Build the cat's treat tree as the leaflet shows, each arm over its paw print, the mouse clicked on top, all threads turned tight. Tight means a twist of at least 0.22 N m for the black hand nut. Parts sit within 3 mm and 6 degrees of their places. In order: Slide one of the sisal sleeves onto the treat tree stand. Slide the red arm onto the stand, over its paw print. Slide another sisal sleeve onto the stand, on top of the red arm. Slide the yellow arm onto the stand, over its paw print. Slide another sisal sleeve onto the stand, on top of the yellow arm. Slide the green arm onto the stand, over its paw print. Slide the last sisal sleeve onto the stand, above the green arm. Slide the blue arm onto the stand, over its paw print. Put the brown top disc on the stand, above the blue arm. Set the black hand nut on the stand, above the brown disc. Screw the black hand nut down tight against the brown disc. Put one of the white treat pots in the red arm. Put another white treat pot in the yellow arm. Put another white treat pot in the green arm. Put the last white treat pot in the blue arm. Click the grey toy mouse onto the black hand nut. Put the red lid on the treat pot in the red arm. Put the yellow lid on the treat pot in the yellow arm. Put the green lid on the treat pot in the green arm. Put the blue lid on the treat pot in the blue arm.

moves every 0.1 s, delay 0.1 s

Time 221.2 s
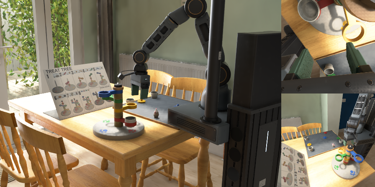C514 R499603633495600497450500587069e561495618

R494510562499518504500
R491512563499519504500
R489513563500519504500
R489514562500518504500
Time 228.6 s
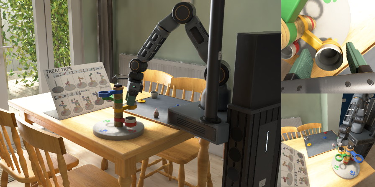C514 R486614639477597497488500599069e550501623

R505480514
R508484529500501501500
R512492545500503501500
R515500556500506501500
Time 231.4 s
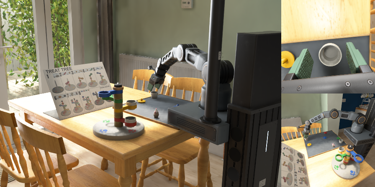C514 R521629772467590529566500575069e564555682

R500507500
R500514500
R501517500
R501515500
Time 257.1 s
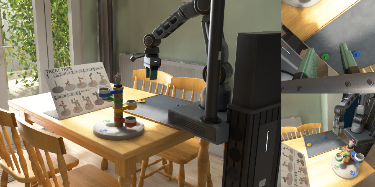C514 R519589662499600499474501597039e575491620

R544524536501521499500
R543524536500521500500
R542524536500521500500
R543524536501521499500
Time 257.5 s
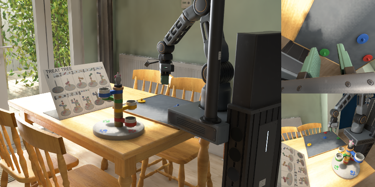C514 R538599677499600499506501600037e576493628

R543524536501521499500
R543524536501521499500
R543524537501521499500
R542524536500520499500
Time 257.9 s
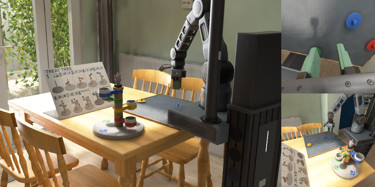C514 R557610693499600500537501593037e577498642

R543524536500518499500
R543524536501515500500
R543524536501513500500
R541524535501509499500
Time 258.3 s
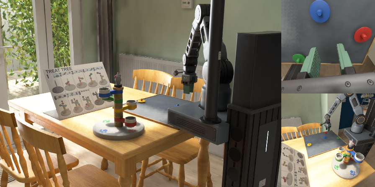C514 R576621708499600499560501580037e584506657

R538524532500506499500
R530522525
R519518517
R509512509
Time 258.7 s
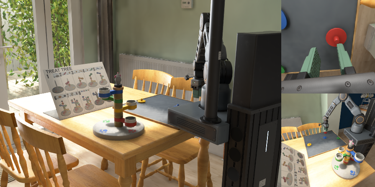C514 R590631721499600499566501575037e590516668

hold
R500501501501501500500
hold
hold
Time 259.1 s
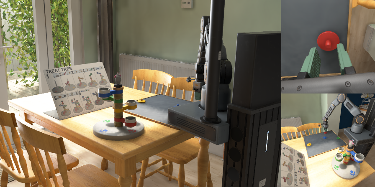C514 R592633722499600500566501575037e591517668

R500509501
R499518501
R499520501
R500517500
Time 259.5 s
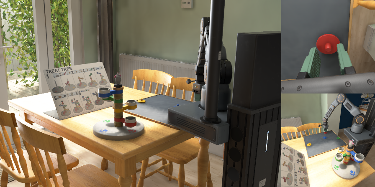C514 R591638722500600500566501575037e590521672

R500510500
R500503500
hold
R500500500500500499470
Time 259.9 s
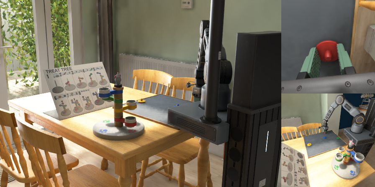C514 R591641722500600500566500575037e591523673

hold
hold
hold
hold
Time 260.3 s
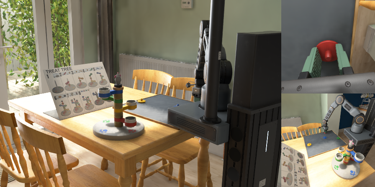C514 R591641722500600500566500575023e590523673

hold
hold
hold
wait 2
R500490500
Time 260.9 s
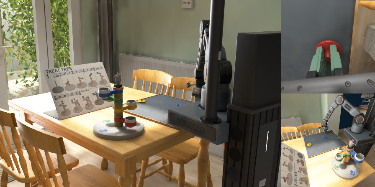C514 R591641722500600500566500575013e590523673

R499478499
R497464494500498501500
R492454488500497500500
R485453477500495500500
